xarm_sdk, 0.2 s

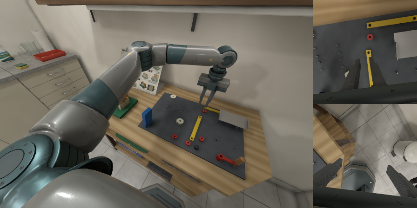R 405 -446 184, 0 0 -100, -69 -72 0, 128. L 632 12 130, -1 1 -100, 0 -100 -1, 25. Base. Head 29 44. Camera 127 38 546, 63 35 -70, 49 -87 0
right.set_servo_cartesian([405.1, -445.9, 184.1, 180.0, 0.2, -43.8])
right.set_gripper_position(850)
left.set_servo_cartesian([632.0, 12.5, 130.2, -179.3, 0.3, -0.2])
left.set_gripper_position(168)
base.move(0.0, 0.0, 0.0)
head.move(29.0, 44.1)

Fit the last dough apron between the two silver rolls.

right.set_servo_cartesian([405.0, -445.8, 184.1, 180.0, 0.2, -43.8])
left.set_servo_cartesian([645.8, -61.1, 128.6, -179.6, -0.1, -0.3])
base.move(-0.1, 0.1, 0.0)
